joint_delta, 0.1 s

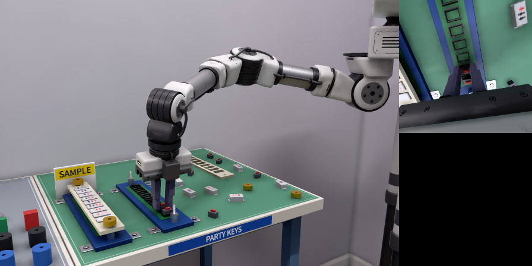R joints -23 103 -109 69 -77 83 124, 629 499 851, 12 -9 -99, -58 -81 0, 19. Torso joints 581. Base. Camera 239 1177 1186, 39 -89 -22, -92 -40 -1

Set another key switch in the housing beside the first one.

R500499499502499498501511 B500500500
